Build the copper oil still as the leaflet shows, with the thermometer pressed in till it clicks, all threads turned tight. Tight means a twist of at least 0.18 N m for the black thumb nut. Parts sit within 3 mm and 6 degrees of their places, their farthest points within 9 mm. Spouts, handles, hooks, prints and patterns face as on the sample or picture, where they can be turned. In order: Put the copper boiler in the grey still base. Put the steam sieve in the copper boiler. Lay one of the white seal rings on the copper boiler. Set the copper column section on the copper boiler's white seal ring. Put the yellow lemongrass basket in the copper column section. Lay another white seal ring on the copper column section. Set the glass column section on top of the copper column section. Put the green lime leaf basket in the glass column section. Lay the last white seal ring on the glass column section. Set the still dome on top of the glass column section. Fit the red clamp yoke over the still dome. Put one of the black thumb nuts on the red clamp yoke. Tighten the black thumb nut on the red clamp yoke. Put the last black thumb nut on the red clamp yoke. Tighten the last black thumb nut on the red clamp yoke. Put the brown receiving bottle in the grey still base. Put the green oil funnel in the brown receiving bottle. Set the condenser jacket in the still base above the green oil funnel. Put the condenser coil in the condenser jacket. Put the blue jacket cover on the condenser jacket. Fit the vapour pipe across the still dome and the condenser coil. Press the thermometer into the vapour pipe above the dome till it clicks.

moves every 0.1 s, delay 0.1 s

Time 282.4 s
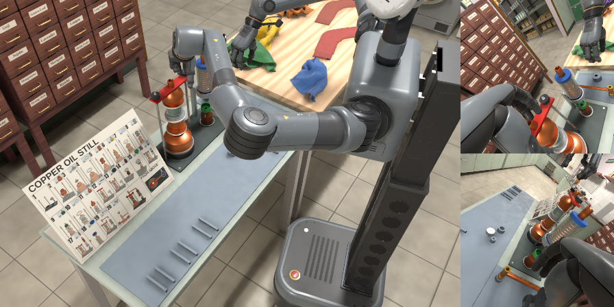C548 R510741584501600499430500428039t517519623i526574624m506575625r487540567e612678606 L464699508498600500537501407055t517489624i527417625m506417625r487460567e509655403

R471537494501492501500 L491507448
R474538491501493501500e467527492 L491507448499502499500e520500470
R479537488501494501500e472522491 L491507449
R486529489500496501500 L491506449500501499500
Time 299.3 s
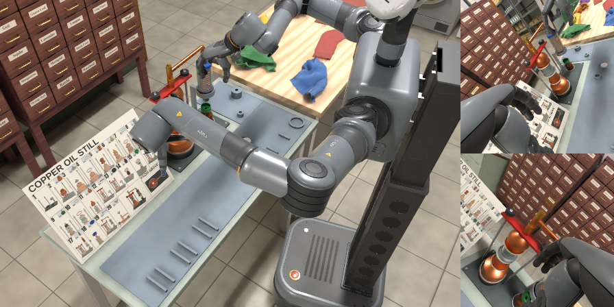C548 R487710523499600502408498538058t516509623i527584624m506585625r487541567e560677588 L452708437499600500529500404055t517489624i527417625m506417625r487460567e534657372

R522545492500493500500
R521545494499492500500e514518508
R521545496499492499500e516517509
R522545499499493499500e518518509
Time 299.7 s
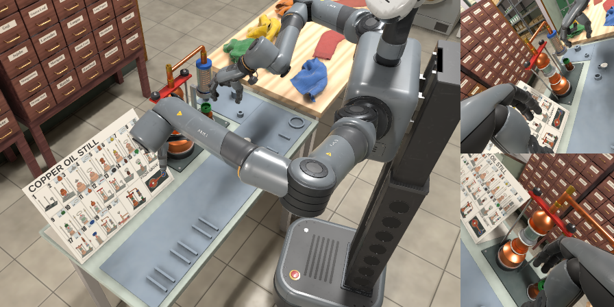C548 R496730520499600502404498528059t516509623i527584624m506585625r487541567e565686592 L452708437499600500529500404055t517489624i527417625m506417625r487460567e534657372

R522545501499493500500e520518509
R521545504500493500500
R521546505500492499500
R519545506499493499500
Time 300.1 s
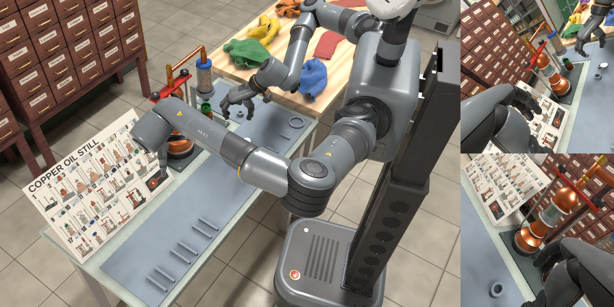C548 R507753521500600502401499515059t516509623i527584624m506585625r487541567e576696596 L452708437499600500529500404055t517489624i527417625m506417625r487460567e534657372

R517545505499495500500
R515542504500497500500e514515501
R510535502e508513499
R504525501e504510498
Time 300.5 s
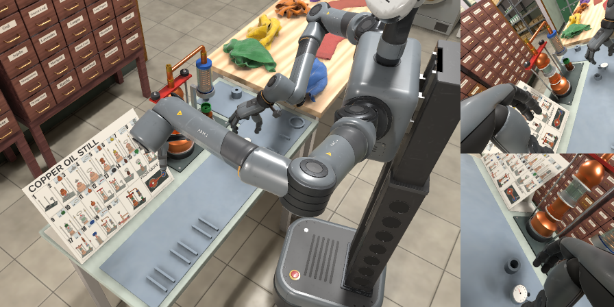C548 R513771523500600501400500510059t516509623i527584624m506585625r487541567e582703597 L452708437499600500529500404055t517489624i527417625m506417625r487460567e534657372

R500514500
R499505500
hold
hold
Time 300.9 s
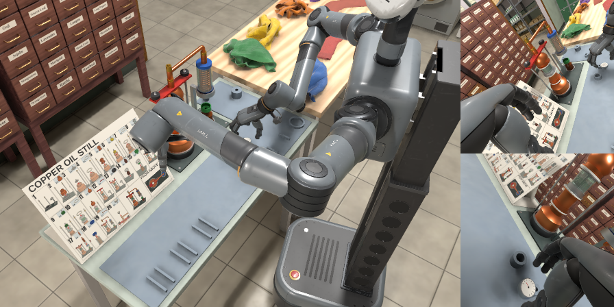C548 R513775523500600501400500510059t516509623i527584624m506585625r487541567e583705596 L452708437499600500529500404055t517489624i527417625m506417625r487460567e534657372

hold
hold
hold
R499499500
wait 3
R501507500500499500500t501506500i499494500m500495500
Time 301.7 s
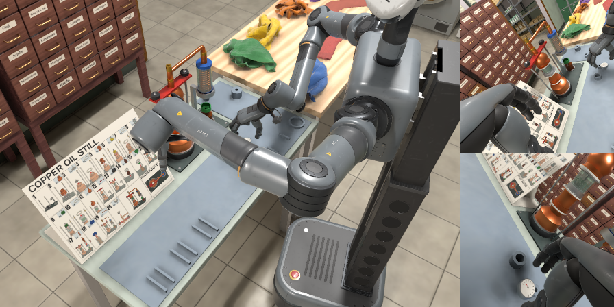C548 R513775523500600501400500510059t516509623i527584624m506585625r487541567e583705596 L452708437499600500529500404055t517489624i527417625m506417625r487460567e534657372

R501514500500498500500
R500515501m500495500
R500513500t500504500i500495500m500495500
R501508500t500504500i500495500m500495500
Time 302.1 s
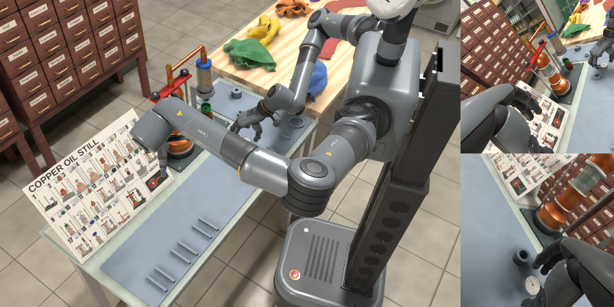C548 R513780523500600501400500508048t517515623i526579624m506580625r487541567e583708595 L452708437499600500529500404055t517489624i527417625m506417625r487460567e534657372

Rm500495500
Rt500503500i500496500m500495500
Rt500503500i500496500m500495500
Rt500503500i500496500m500495500
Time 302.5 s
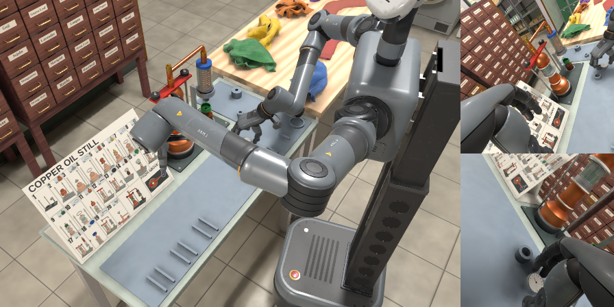C548 R513782523500600501400500508038t517519623i526573624m506573625r487541567e583708595 L452708437499600500529500404055t517489624i527417625m506417625r487460567e534657372

Rt500504500i500496500m500495500
Ri500496500m500495500
Rt500504500i500496500m500495500
Rt500504500i500496500m500495500
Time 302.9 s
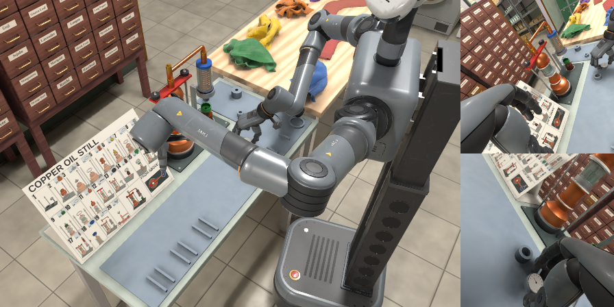C548 R513782523500600501400500508029t517522623i525568624m506567625r487541567e583708595 L452708437499600500529500404055t517489624i527417625m506417625r487460567e534657372

Rt500499500i500496500m500499500
Rt501514497i500494498m500494497r500500499
Rt503529491i499487496m500487494r500500497
Rt505541483i499482493m500482491
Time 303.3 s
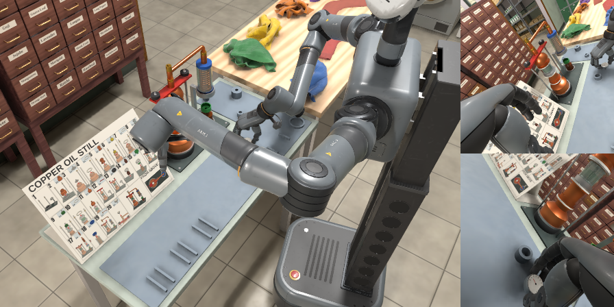C548 R513782523500600501400500508026t517523623i525566624m506565624r487541566e583708595 L452708437499600500529500404055t517489624i527417625m506417625r487460567e534657372

Rt504538484r500500497
Rt505539484i498480493m500480491r500500497
Rt505538484r500500497
Rr500500497
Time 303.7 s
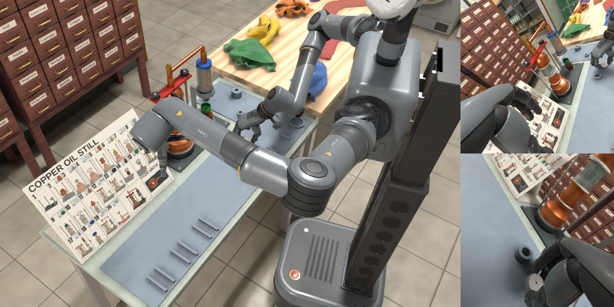C548 R513782523500600501400500508023t516526623i525566624m506565624r487541563e583708595 L452708437499600500529500404055t517489624i527417625m506417625r487460567e534657372

hold
Rr500501497
R500497500
R500486500
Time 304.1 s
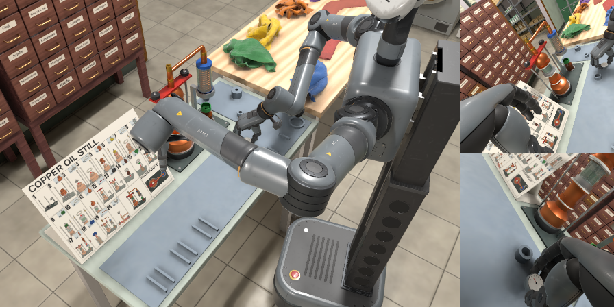C548 R513782523500600501400500508023t516525623i525566624m506565624r487541559e583708595 L452708437499600500529500404055t517489624i527417625m506417625r487460567e534657372

R499472500r500501498e497485505
R495460498e493479506
R489453496500501500500e489478504
R483452494e484479500
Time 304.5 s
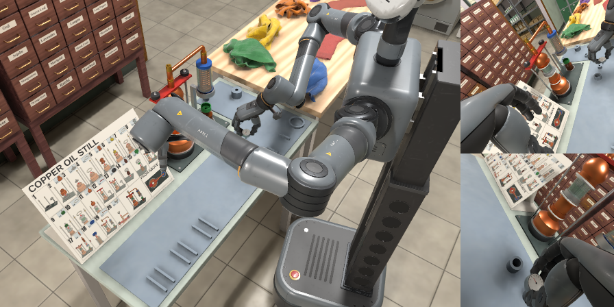C548 R511765522500600501400499509023t516525623i525565624m506565624r486542557e581700597 L452708437499600500529500404055t517489624i527417625m506417625r487460567e534657372

R479453492e481479498
R476454491499501500500e479480495
R474455491e479482493
R473455492e478479491
